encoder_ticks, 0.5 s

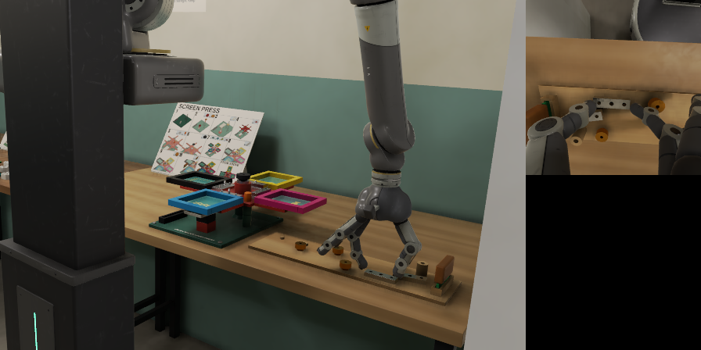R joints 55 65 11 101 -47 19 -107, 411 -372 842, 0 -4 -100, -4 100 -4, 58, tips 0 -42 175, 30 124 157, 0 39 178, -30 124 157. Torso joints 975. Base. Camera -595 -775 1267, 79 57 -22, 59 -80 5
2675,2793,2169,3196,1516,2263,831,58,0,-42,175,30,124,157,0,39,178,-30,124,157,975,0,0,2048

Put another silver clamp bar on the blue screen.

2671,2800,2163,3194,1516,2251,840,49,0,-38,175,30,125,157,0,34,178,-30,124,157,975,0,0,2048
